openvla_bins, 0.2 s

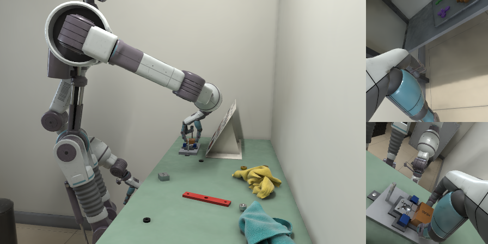R 45 98 1772, -2 98 21, -99 -5 14, 26, tips 22 25 153, 22 88 154, 9 56 78. L -276 483 1859, -9 94 33, -98 -3 -20, 119, tips 22 14 152, 30 -130 154, 6 -130 154. Camera 1281, 0 -98 -20

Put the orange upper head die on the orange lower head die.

128 118 125 128 127 128 55 128 128 128 128 129 128 128 128 128 128 128 128 128 128 128 255 128 128 128 128 128 128 128 128 128
